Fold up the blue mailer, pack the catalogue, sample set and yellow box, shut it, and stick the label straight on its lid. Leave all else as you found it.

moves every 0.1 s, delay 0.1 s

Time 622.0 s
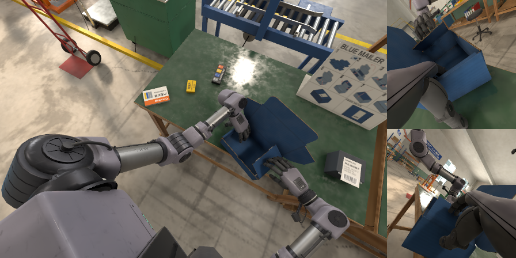C568 R586671266468580550457440568059t515509625i524582626m505585625r486585621l464585609e553646176 L557692317504600498434504575096t516509623i526394624m505394625r484394622l460398603e487636281

R493515507486500491500t501521497i499488499m500495499
R495517505483500489500t502525496i499485499m500492499r501493500l501494500
R497517503481500488500t501519496i499489498m500494499r501494500l501495500
R497518502481499489500t500507499i500495499m500499500
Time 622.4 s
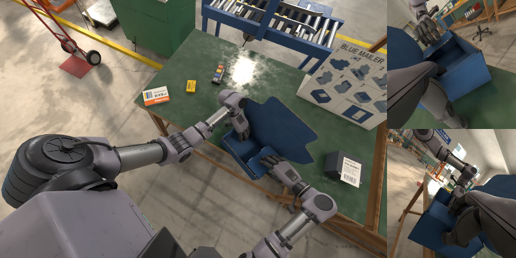C568 R585677269479592532450462578041t515520623i523575625m505580625r486579621l465580609e546648187 L557692317504600498434505575096t515509623i526394624m505395625r484394622l460398603e487636281

R497519500484498497500t500503500 Lm500507503
R499519496486496506500t501508499i500494500m500496500l500499500 Lm500507503
R502518493488495513500t501511499m500494500r500496500l501495500
R503515492490495516500t501511498i499492499m500494500r501493500l501493500 Lt501500500m500508503
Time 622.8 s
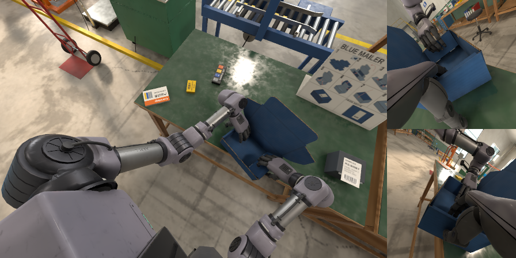C568 R585684268483598508446484583034t515525623i523571624m505577624r487575621l466576609e545646197 L557692317504600498434504575096t515508623i526394624m505394626r484394622l460398603e487636281

R501508494494497511500t501510498i499491498m500495499r501492500l502492500
R499502496t501509498i499490498m500495499r501493500l501494500
R498500496t501510498i499488498m500495500r500497499l500499500
R499499496t501513497m500496500r500497499l500499500
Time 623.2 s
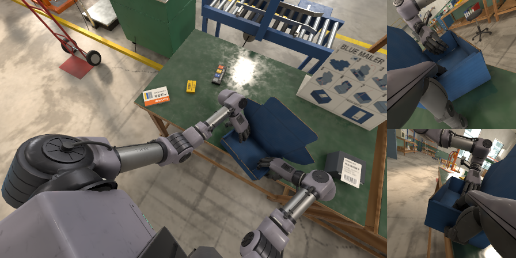C568 R585687266467595498445483581021t515531622i522566624m505570624r487569622l467569609e553641201 L557692317504600498434504575096t515507623i526394624m505393626r484394622l460398603e487636281

R499498497t502515496i499488497m500496500r500497499
R499496497t503517495i499486496m500495499l499499500 Lm500509502
R500495497t503519494i499485496m500493499l499499500
R500494497t503520493i499484495m500493498l500499500
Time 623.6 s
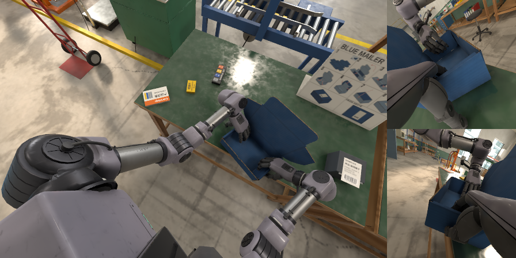C568 R585686266468595498445483582019t514532623i522565625m505567625r487568621l467569609e553641201 L557692317504600498434505575096t515508623i526394624m505393626r484394622l460398603e487636281

R501494497t504522492i499483495m500492498
Rt504523491i499482494m500492497r500497499l500498500
Rt504524491i499481494m500491497
Rt504525490i498480493 Lm500510503
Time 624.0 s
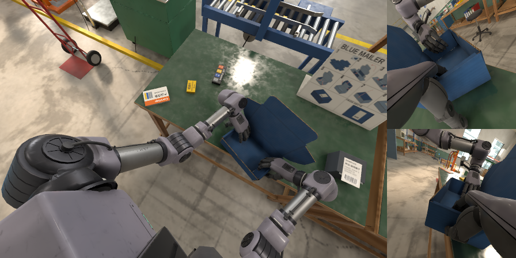C568 R585685266467595498445483582018t514533623i522564626m505566625r487568621l467568609e553642201 L557692317504600497434505575096t516508623i526394624m505393625r484394622l460398603e487636281

Rt505527489m500490497l500498500
Lt501500500
Rt505529487i498479492m500490496l500498500 Lm500511503
Rt505530487i498478492m500490496r500498500l500498500
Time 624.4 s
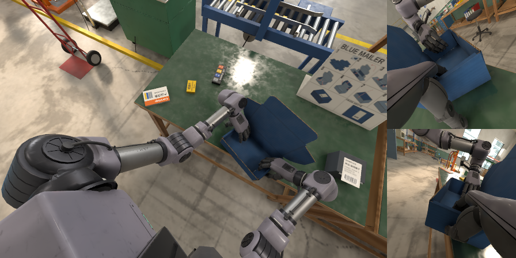C568 R585685265467595498445483582015t514534623i522563626m505564625r487566621l468567609e553642201 L557692317504600497434505575096t516508623i526394624m505393625r484394622l460398603e487636281

Rt506531486m500490496r500498500l500498500
hold
Rt506533484i498478491m500490496r500497500l500498500
hold
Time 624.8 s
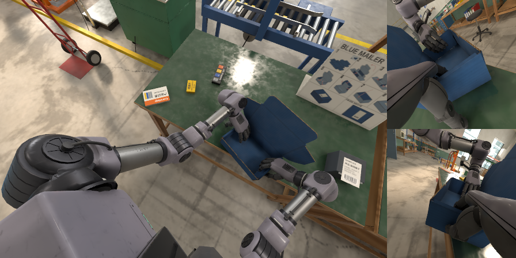C568 R585685265467595497445483582008t514536623i521559625m505560624r488564621l468565609e553642200 L557692317504600497434505575096t516508623i526394624m505393625r484394622l460398603e487636281

R499498500t506533483r500497500l500498500
Ri498481492m500494498r500497499l500498500
Rt507532483m500493498l500498500 Lm500510504
Rr500498500l500498500
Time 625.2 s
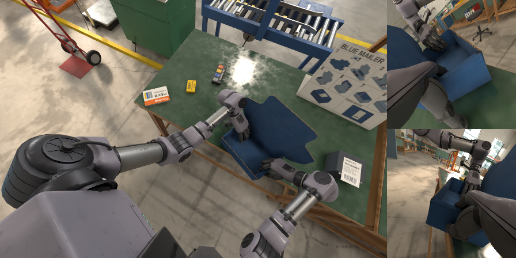C568 R585685265468595497445483582003t514538623i521556625m505557623r488561620l469562609e553642200 L557692317504600497434505575096t516508623i526394624m505394625r484394622l460398603e487636281

R499501501t506525489i499485494m500495498r500500501l500498500
R499506502t505518493i499489496m500497499 Lt499502501
R499510503500499500500t504513495i499491496m500499499l500499500 Lt499503500
R499512503t502510497i500493498l500499500
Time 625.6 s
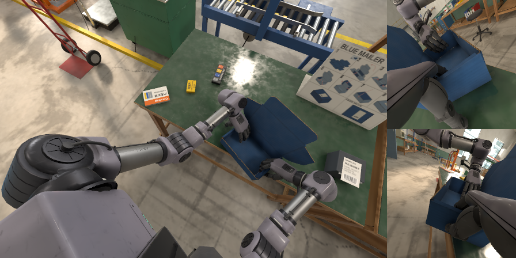C568 R585686265468595497445483582004t514537623i521556625m505557624r488560621l469560609e553641201 L557692317504600497434505575096t516508623i526394624m505394626r484394622l460398603e487636281

R498512502t500507498i500494498m499500500 Lm500508502
R496510501t498505498i500495498 Lt499502499
Rt497505499m500501501 Lt499501499m500507502
Rt497505499i500497499l499500500
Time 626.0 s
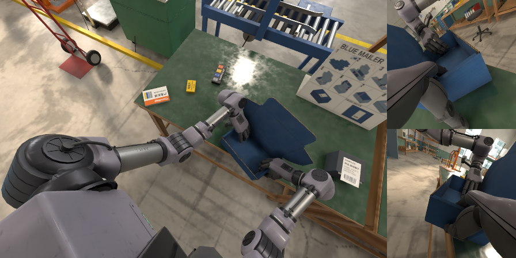C568 R586688266468595497444484581006t517536624i521556625m505558624r488560621l469559609e553641202 L557692317504600497434505575096t515511623i526394624m505395625r484394622l460398603e487636281

R497504500t497505499r500501500l499500500 Lt500499500m500507503
Ri500498500l499500500 Lm500507503
Rt499505499l499500500 Lt501497501
Rt500506498l499500500
R498501500t501517494i500495498m500498499l499500500
R498498500t503527489i499489496m500495498r500498500l499499500
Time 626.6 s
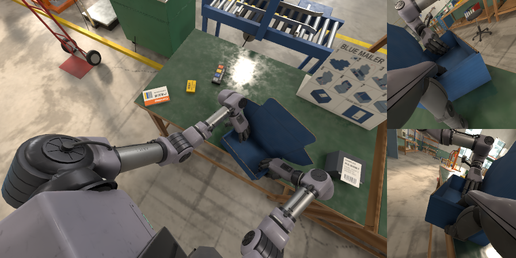C568 R586689266468595497444484581007t515534624i521555625m505558624r488561621l469560609e553641202 L557692317504600498434505575096t515510623i526394624m505394625r484394622l460398603e487636281

R498495500t504533485i499486494m500493497r500497499l499499500
R498493501t504531485m500495498l499499500
R499491502t504529487i499485494m500495498r500498500l499499500
R499490502t504527488i499486494l499499500 Lm500507503
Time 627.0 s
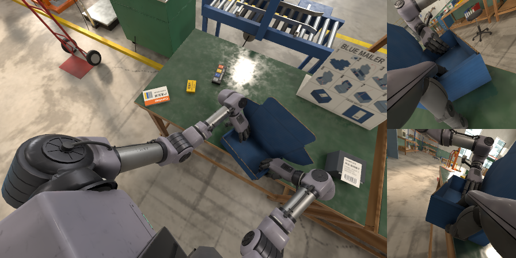C568 R586688265468595496444484581004t514536624i521555625m505556624r488558620l469559609e553641202 L557692317504600497434505575096t516509623i526394624m505394625r484394622l460398603e487636281

Rt504524490i499488495m500496499l499499500 Lt500503500
R500495501t503521492i499490496m500498499l498499500
Rt503518494i500492497l498499500 Lt499503500
Rt502515495i500493497m500499499l498500500
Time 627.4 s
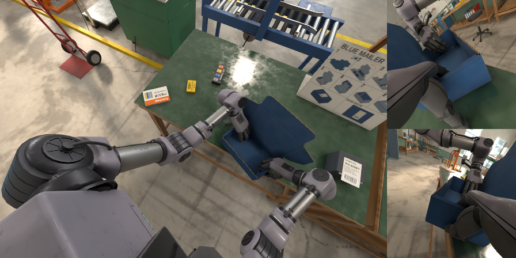C568 R585686266468595496444485581004t514536624i521555625m505556624r488557621l469559609e553641202 L557691317505600497434506575096t516511623i526394624m505394625r484394622l460398603e487636281

Rt502514496i500494498l498500500
R500497500501500500500t502513496i500495498m500499500l498500500
Rm500500501l497500500
Rt502512496r500501500l500499500
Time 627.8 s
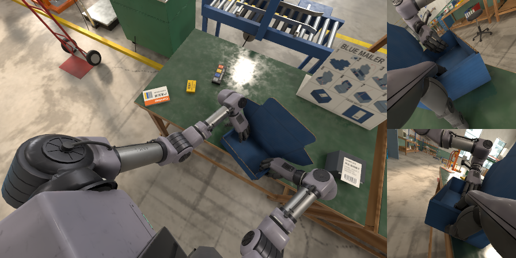C568 R585686266468595496444484581006t514534625i521555625m505556624r488557621l469560609e553641202 L557692317505600497434505575096t515512623i526394624m505393625r484394622l460398603e487636281

R500503501498500501500t502511497i500496499
R501507501495499502500t501510497
R500510500494499502500m500500499l500499500 Lt501499500
R499512500495499501500t500508497r500501501
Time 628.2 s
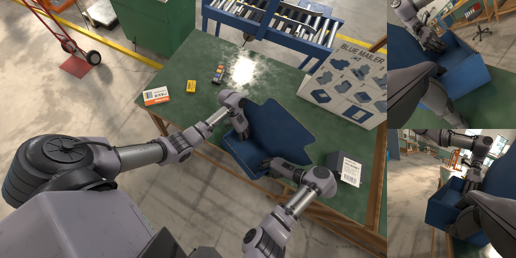C568 R586687266466594492443486581005t515536624i521556626m505557625r488558621l469559609e554640204 L557692317504600497434505575096t515513623i526394624m505394625r484394622l460398603e487636281

R498513500496498500500
R497513500496498500500t500507498l500499500
R496512499r500499500
R496510498497500501500t500508498i500494498 Lt500501500
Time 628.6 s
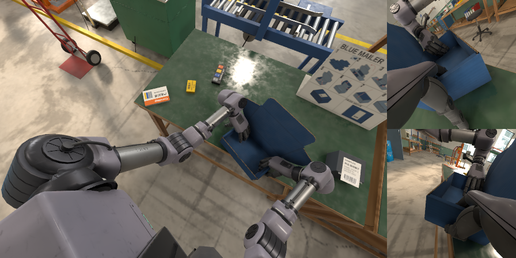C568 R586689267468594487441491580006t516535624i521556626m505557624r488559622l470558609e555637207 L557692317504600497434505575096t515512623i526394624m505394625r484394622l460398603e487636281

hold
Lt500499500
Lt500499500
hold
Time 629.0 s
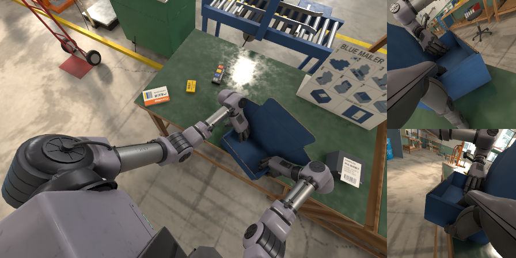C568 R587689267469594487441491581005t516535624i521555626m505557624r488558621l470558609e555638208 L557692317504600497434505575096t515513623i526394624m505394625r484394622l460398603e487636281

Lt500500499m500506502
Lt500502499
Lt499505498
Lt499506498
Lt500500501
Lt500496502m500505503
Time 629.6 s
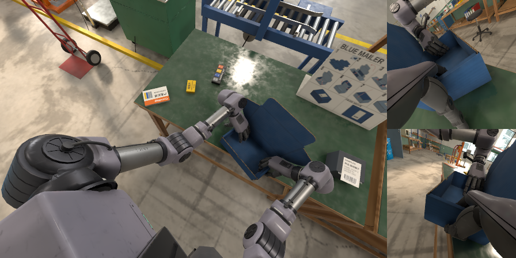C568 R587689267469594487441492581005t516535624i521555626m505557624r488558621l470558609e555638208 L557692317504600497434505575096t515516621i526394624m505394625r484394622l460398603e487636281

R496508497498500503500t500514496i499492497m500499500r500499500l500499500 L496508499
R496505497500501501500t501522492i499488495m500496499r500498499 L496500499t500497501
R496503497502501500500t503532485i499482492m500493497r500496499l500498499 L496492499503498505500
R495501497503501499500t504535482i498479490m500492496r500496499l500497499 L496485500
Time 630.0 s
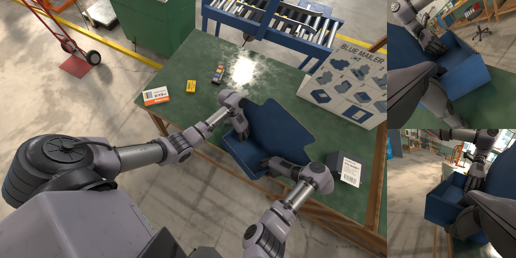C568 R587689266469594488441491581005t516536624i521555626m505557624r488558621l470557609e554638207 L557692317504600498434504575096t515513623i526394624m505393626r484394622l460398603e487636281

R497499498503500499500t505535481i498477489m500491496 L498484501m500498499
Rr500496498l500499500 L500492500m500496498
Lm500496498
Rm500490495 L500500500500500500500
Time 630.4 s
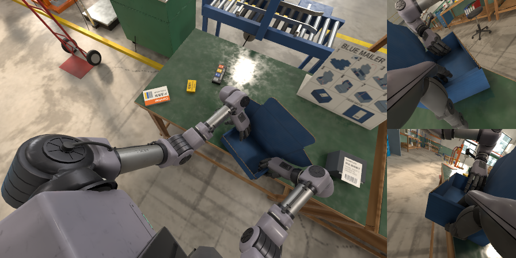C568 R586689266471595493442488580003t516538623i521556626m505556625r488556621l470556609e553640204 L556686317500600500432500574096t515512623i526394624m505396627r484394622l460398603e488636279

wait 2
L500501500
hold
R501501501 L501501500
hold
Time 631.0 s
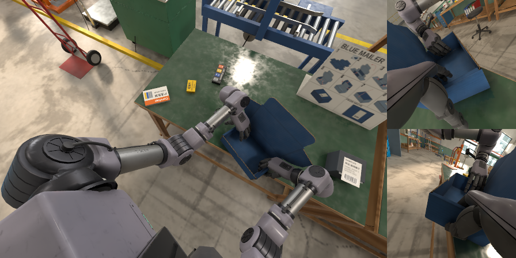C568 R586689266471595493442488580003t516538623i521556626m505556625r488556621l470556609e553640204 L556686317500600500432500574096t515512623i526394624m505394626r484394622l460398603e488636279

hold
L500501500
hold
hold
hold
R500500500
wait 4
B502499503
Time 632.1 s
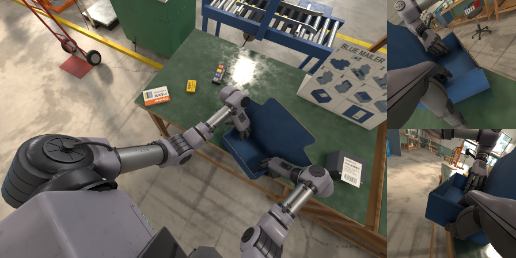C568 R586689266471595493442488580003t516538623i521556626m505556625r488556621l470556609e553640205 L556686317500600500432500574096t515512623i526394624m505394626r484394622l460398603e488636279

B510496515
B521493532
B531491548
B538489557
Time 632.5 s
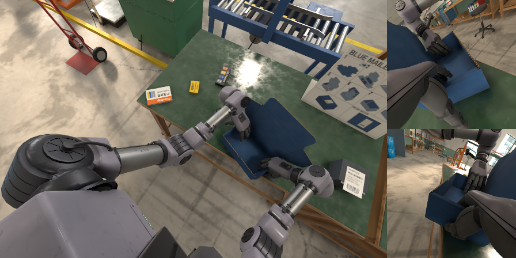C568 R586689266471595492442488581003t516538623i521556626m505556625r488556621l470556609e551640203 L556686317500600500432500574096t515512623i526394624m505394626r484394622l460398603e488636279

B539489558
Rt505534482i498476488m500490494r500497499l499499500 B532491549
B523493535
B511496517
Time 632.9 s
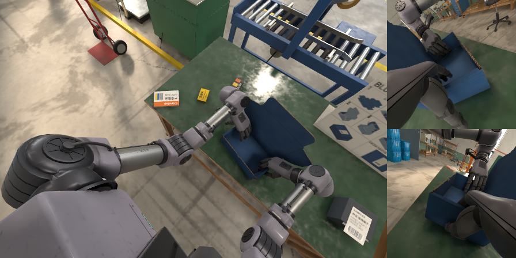C568 R586689266471595492442488580003t516538624i521556626m505556624r488556621l470556609e552640203 L556686318500600500432500574096t515512623i526394624m505394626r484394622l460398603e488636279

Rl499498500
hold
Rl499498500
Rl499498500
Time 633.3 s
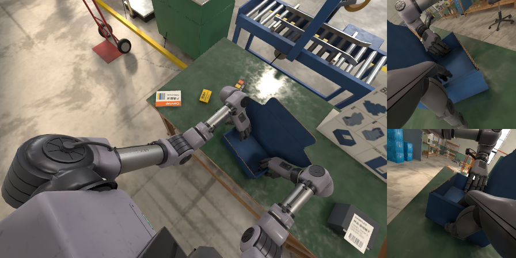C568 R586689266471595492442488580003t516538624i521556626m505556624r488556621l470555609e553640205 L556686317500600500432500574096t515512623i526394624m505394626r484394622l460398603e488636280

Rm500490495l499498499
Rl499498499
Rl499498500
Rl499500500
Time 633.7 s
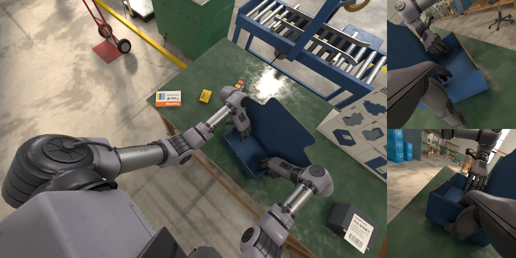C568 R586689266471595492442488580003t516538624i521556626m505556624r488556621l470555609e553640205 L556686317500600500432500574096t515512623i526394624m505394626r484394622l460398603e488636279

Rl499499500
Rl499498499
Rt504528487i498480491m500492496l499499500
Rt501511496i499492497m500497498r500499500
Rt500499500i500501500m500501500r500501500l500501500
hold
Ri500501500m500501500r500501500l500502500
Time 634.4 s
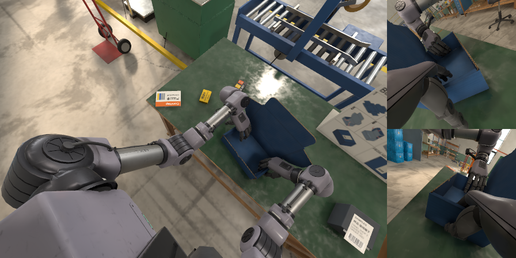C568 R586689266471595493442488580004t516537624i521557626m505556624r488556621l470555609e553640205 L556686317500600500432500574096t515512623i526394624m505394626r484394622l460398603e488636279

Rt500500499m500501500r500501500
Rt500498500i500502500m500502500r500503500l499503500
Rt500494500i501507499m500506500r499507500l499506500
Rt499490500i501512498m500510500r499510500l498509500
Rt499492500i501509499l498510500
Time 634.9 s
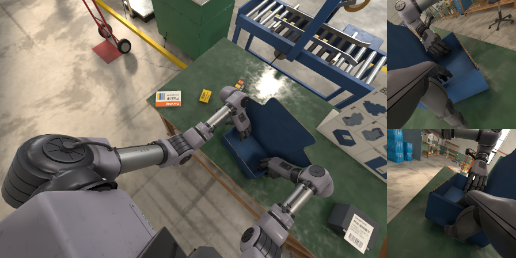C568 R586689266471595493442488580012t516533624i522561626m505560624r488560621l469560609e553640205 L556686317500600500432500574096t515512623i526394624m505394626r484394622l460398603e488636279

Ri500504500r500505500
Rm500501501
hold
hold
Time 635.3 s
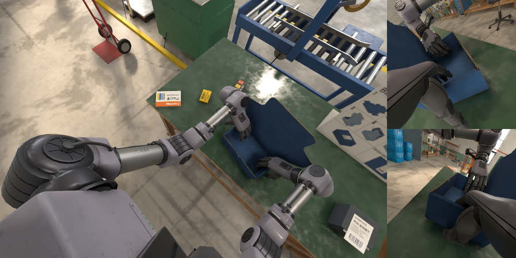C568 R586689266471595493442488580028t515525624i522569625m505568625r487568621l467569609e553640205 L556686317500600500432500574096t515512623i526394624m505394626r484394622l460398603e488636279

Rt500500501
hold
hold
R499500500
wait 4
R500497500 L500497500
R500491500e501491500 L500491500e500491500
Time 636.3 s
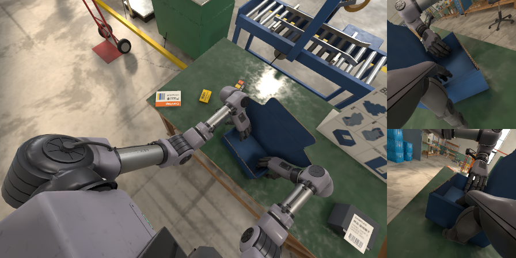C568 R586689266471595493442488580028t515525625i522569625m505568625r487569621l467569609e553640205 L556686317500600500432500574096t515512623i526394624m505394626r484394622l460398603e488636279

R500483500e501482500 L500483500e500482500
R501477500e500478500 L501477500e500478500
R500475500e500479500 L500475500e500479500
R500476500e500479500 L500476500e500479500
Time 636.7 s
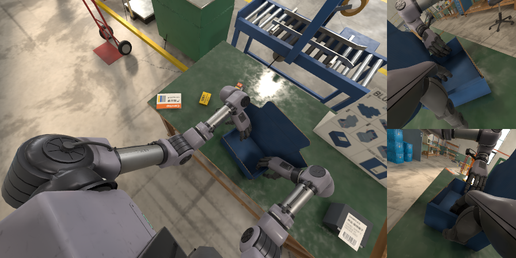C568 R586688266471595493442488580028t515525625i522569625m505568625r487569621l467569609e553641204 L556685317500600500432500574096t515512623i526394624m505394626r484394622l460398603e488637279

R500478500e500480500 L500478500e500480500
R500480500e500480500 L500480500e500480500
R500480500e500479500 L500480500e500479500
R500480500e500479500 L500481500e500480500
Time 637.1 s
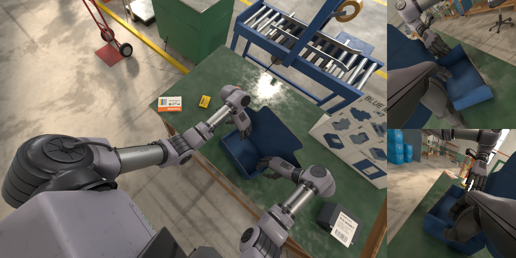C568 R586687266471595493442488580028t515525625i522569625m505568625r487569621l467569609e553641204 L556684317500600500432500574096t515512623i526394624m505394626r484394622l460398603e488637279

R500481500e500479500 L500481500e500480500
R500487500e501479501 L500486500e500480500
R500495500
hold
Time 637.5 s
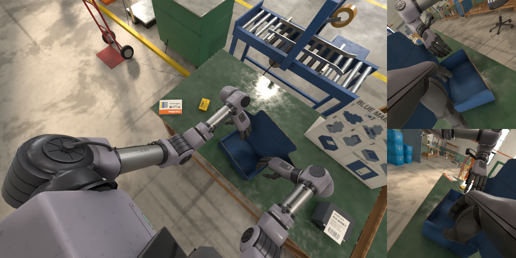C568 R586689266471595493442488581028t515525625i522569625m505568625r487569621l467569609e553641204 L556686317500600500432500574096t515512623i526394624m505394626r484394622l460398603e488637279

hold
hold
hold
hold
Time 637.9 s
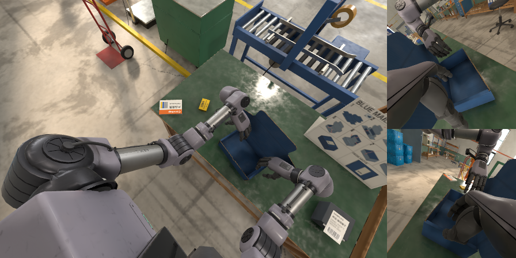C568 R586689266471595493442488581028t515525625i522569625m505568625r487569621l467569609e553640205 L556686317500600500432500574096t515512623i526394624m505394626r484394622l460398603e488636279

hold
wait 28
R503495492500504499500 L486502508500490500500
R506491484500508497500 L472504516500479500500
R506490480500510497500 L465507519500475500500
